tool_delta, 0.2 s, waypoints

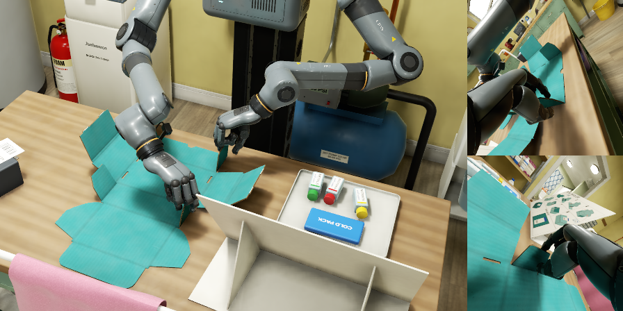R -82 948 956, 17 93 -32, 71 -34 -62, 10, tips 17 27 124, 25 65 125, 6 44 75, -13 40 67. L 16 953 1180, -13 98 -18, 99 13 3, 11, tips 17 -27 124, 25 -65 125, 6 -44 75, -13 -40 67. Base. Camera 1001, 2 64 77, 100 -3 0

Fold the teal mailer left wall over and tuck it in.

R500500501500500500500t500500500i500500500m500500500r500500500 L500500500500500500499t500500499i499501500m500500500r500501500 B500500500
